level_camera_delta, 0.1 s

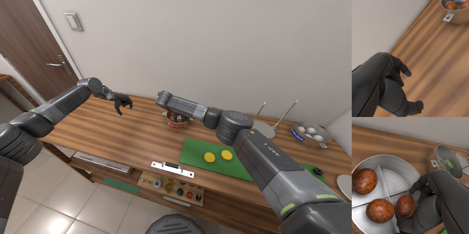R 38 506 509, 0 100 0, 88 0 48, 36, tips 16 12 124, 15 81 126, 7 44 70, -9 40 62, -22 40 56. L -290 443 533, 0 100 0, -57 0 -82, 35, tips 15 -12 124, 15 -81 125, 6 -43 74, -10 -40 66, -21 -39 60. Base. Head -6 39. Camera 540, 1 68 73, 100 -1 0

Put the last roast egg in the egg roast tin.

R500487500500500500499t500500500i500500500m499500503r500499502l500500502 L500500500500500500501t500500500i500500500m500500499r500500500l500500500 B500500500 E500500
